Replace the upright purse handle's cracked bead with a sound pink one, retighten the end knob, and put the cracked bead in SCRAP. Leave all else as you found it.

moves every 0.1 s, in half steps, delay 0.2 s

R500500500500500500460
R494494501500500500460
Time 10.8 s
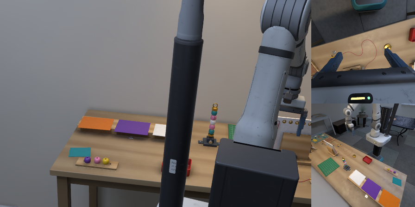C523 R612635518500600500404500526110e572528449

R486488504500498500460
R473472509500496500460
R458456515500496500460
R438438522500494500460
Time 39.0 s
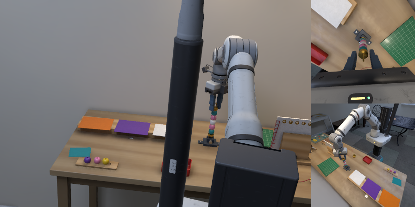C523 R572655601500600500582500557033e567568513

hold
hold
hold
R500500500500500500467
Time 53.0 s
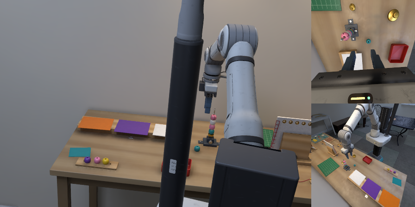C523 R565648593500600500492500400039e564559505

R531548534
R519570522
R507572509
R502560504
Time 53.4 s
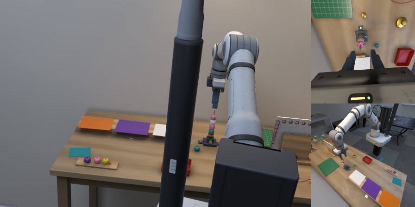C523 R572656601500600500492500400039e567568512

R500542500
R500530498
R500514500
hold
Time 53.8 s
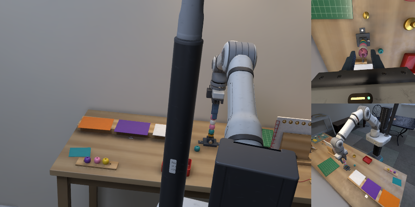C523 R572665601500600500492500400039e567572515

hold
hold
R500500500500500500461
hold
hold
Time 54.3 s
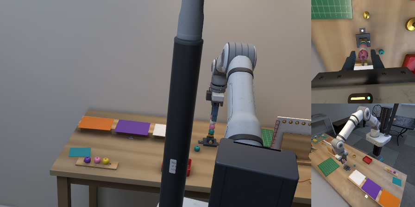C523 R572666601500600500492500400039e567572515

hold
hold
hold
hold
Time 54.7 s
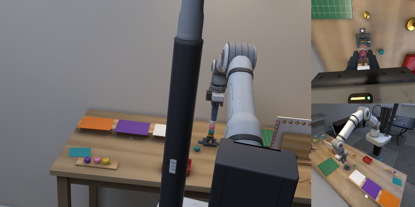C523 R572666601500600500492500400024e567572515

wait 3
R500494498
R500484498
R500464500
R500442500
R500428500500502500500
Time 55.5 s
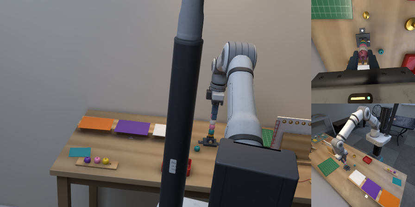C523 R572663601500600500492500400024e567571514

R500420498500504500500
R495432493500512500500
R488454481500526500500
R476484467500540500500
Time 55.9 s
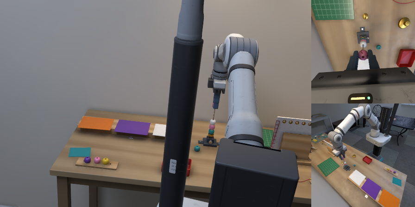C523 R572648601500600500489500401024e567566511

R464512452500550500500
R452536438498556500500
R447550428498558500500
R444556424500560500500
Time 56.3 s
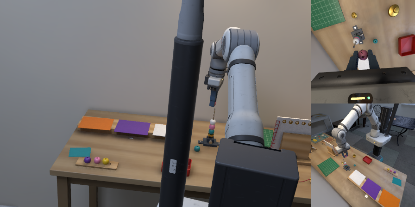C523 R565649592500600500457500410024e563558504

R442556423500560502500
R442556423500560502500
R442556423500560500500
R442556423500560500500
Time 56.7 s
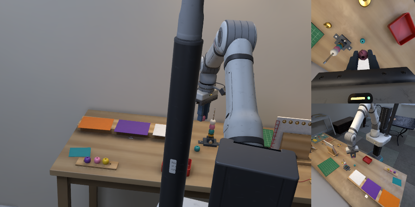C523 R554661576500600500424500435024e558552498

R442556423500560502500
R444556422500558502500
R442558423498554502500
R445552428498544500500
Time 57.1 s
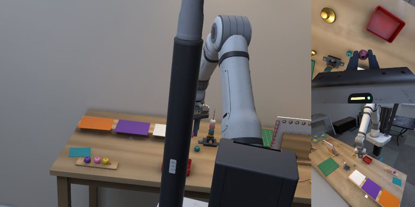C523 R543672561500600501404500471024e552549494

R454546437500532500500
R466534452500518500500
R476522467500508502500
R486512484
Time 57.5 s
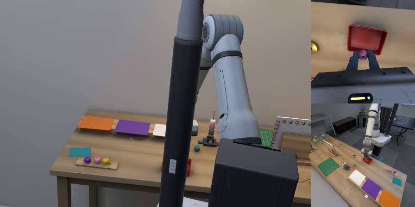C523 R533682548501600500400501495024e546549493

hold
R500502498
hold
hold
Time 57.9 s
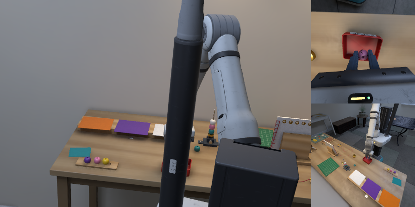C523 R531684545500600500400500496024e545549493

R500506500
R500514500
R500530500
R500542500
R500542500
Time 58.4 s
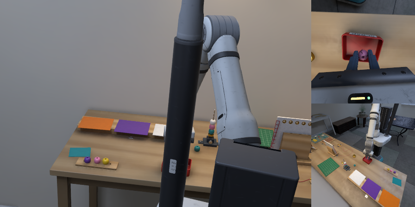C523 R531686545500600500400500496024e545551495

R500534500
R500522500
R500516500
R500508500
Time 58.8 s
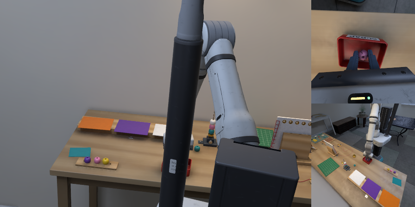C523 R531694545500600500400500496024e544555499

hold
hold
R500500500500500500512
hold
R500498500
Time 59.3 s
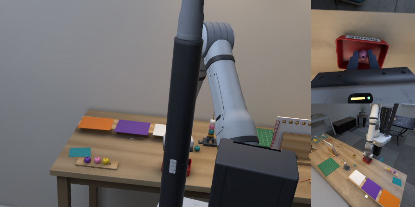C523 R531694545500600500400500496024e544555499

R500496500
R500486500
R500474498
R500456498
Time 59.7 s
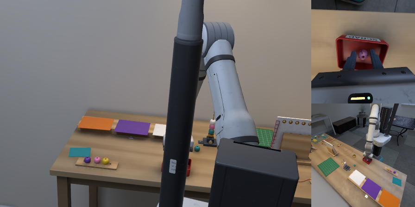C523 R531694546500600500400500496036e544555499

R496446499500498500500
R478454501498490500500
R454474500498476498500
R421490500500456498500
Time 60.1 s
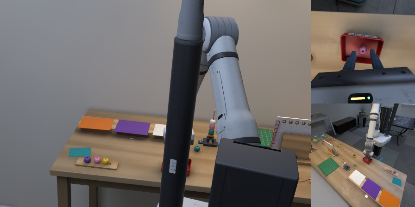C523 R530684545500600500400500493036e544550493

R399498499500438500500
R385500496500428500500
R381502497500424500500
R379500499500422500500
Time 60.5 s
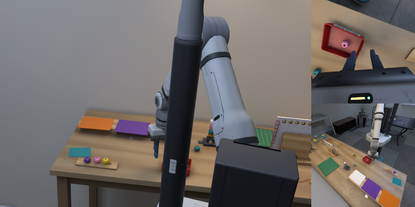C523 R511683545500600500410500456036e535552492

R379500499500422500500
R379500499500424502500
R379502497500424502500
R379502497500426500500
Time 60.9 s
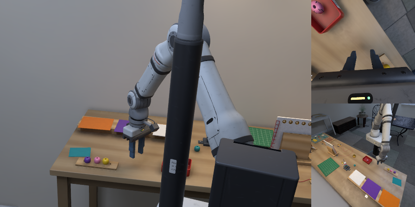C523 R487683545501600500446500416036e522557491

R381500497500432500500
R393502499500450502500
R411504499500470502500
R439510500500486502500
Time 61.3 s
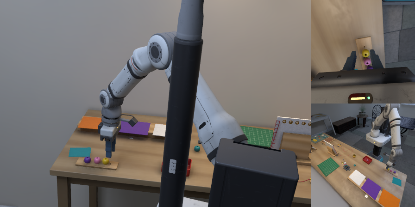C523 R463684545500600500489500401036e510565491

R466514498
R488510500500500500500
hold
hold
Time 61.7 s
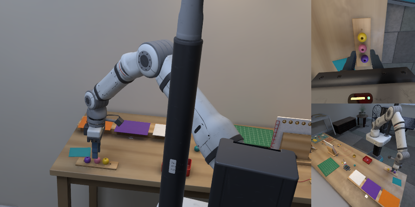C523 R454686544500600500496500400036e505570491

hold
hold
R504508501
R506516501
R508528501
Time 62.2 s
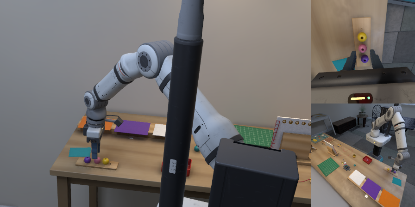C523 R454686545500600500496500400036e505570491

R506532501
R504530499
R502522500
R500512500
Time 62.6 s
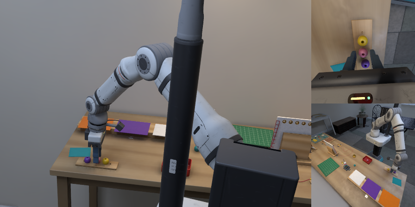C523 R456692545500600500496500400036e504573493

hold
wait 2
R500498500500500500464
hold
R500500498
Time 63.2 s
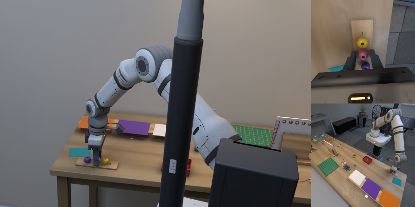C523 R456694545500600500496500400036e503574493

hold
hold
R500500500
hold
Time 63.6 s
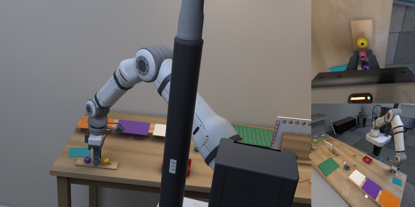C523 R456694545500600500496500400024e503574493

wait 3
R500494500
R500484500
R502468500
R506450503
R526442511
R551446524
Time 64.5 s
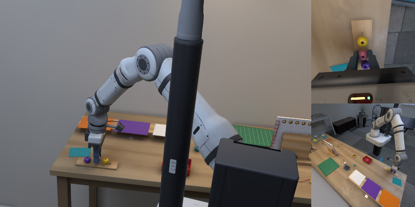C523 R456690545500600500496500400024e505570492

R575456537
R592462545
R599466548
R603466547
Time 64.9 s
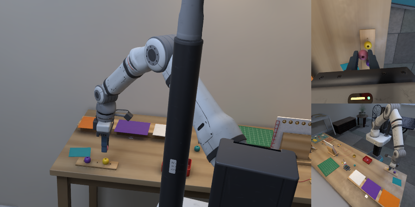C523 R467680550500600500496500400024e515563493

R601466550
R601468548
R601468548
R601468548
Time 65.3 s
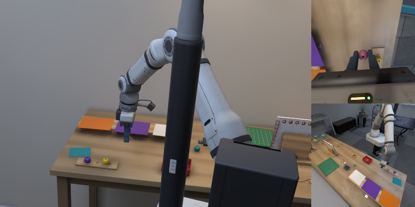C523 R487673560500600500496500400024e526558495

R601466550
R601466550
R601466548
R601466548
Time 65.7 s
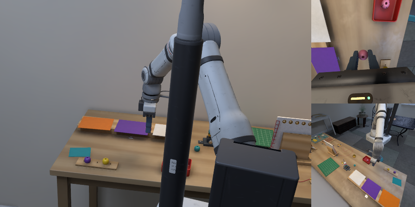C523 R508666570500600500496500400024e537556498

R601466548
R601468548
R601468548
R601468548
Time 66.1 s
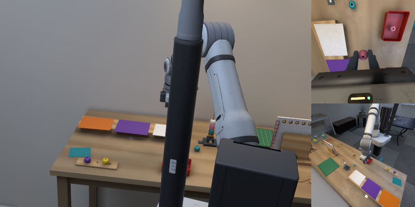C523 R528659580499600500496500400024e547556501

R601468548
R601466548
R599466548
R599468546
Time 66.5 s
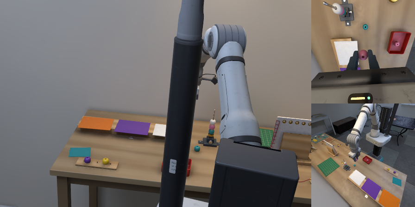C523 R549653590499600500496500400024e557558505

R588478541
R573492533
R547508524
R526518513
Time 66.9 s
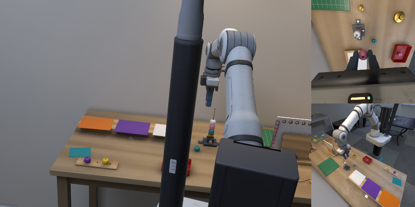C523 R567647599499600500496500400024e565564510

R509518505
hold
hold
hold
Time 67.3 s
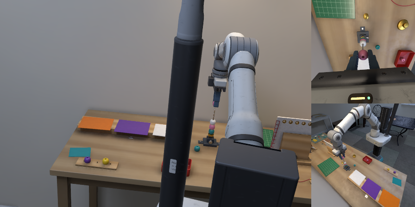C523 R572650601500600500496500400024e567567512

hold
R498506500
R498512500
R498514500
R500512500
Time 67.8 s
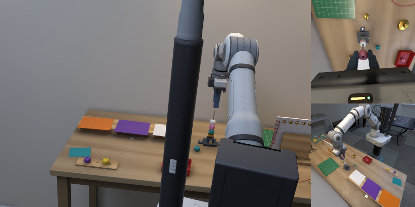C523 R572651601500600500496500400024e567567512

R500512498
R500510498
R500506500
hold
